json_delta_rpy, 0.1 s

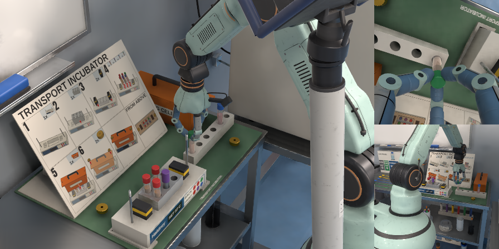R 467 -54 886, 0 0 -100, -1 100 0, 12, tips 0 -12 146, 13 8 146, -12 8 146. Base. Camera -389 910 1884, 54 -59 -60, -74 -67 0

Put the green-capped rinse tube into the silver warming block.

{"arm": {"grip": 0.19}}
